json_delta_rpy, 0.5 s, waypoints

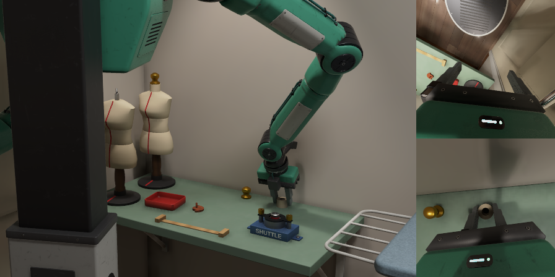R 571 -388 20, 40 -14 -91, -31 -95 1, 33. L 297 134 199, 0 0 -100, 0 100 0, 110. Base. Camera -1189 -468 659, 95 16 -25, 17 -99 1

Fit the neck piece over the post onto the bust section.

{"right": {"position": {"x": -3.4, "y": 12.7, "z": 35.0}, "rotation": {"roll": -0.2, "pitch": 0.2, "yaw": 1.0}, "grip": 0.01}, "left": {"position": {"x": 0.0, "y": -0.1, "z": 0.0}, "rotation": {"roll": -0.1, "pitch": -0.1, "yaw": 0.0}}}
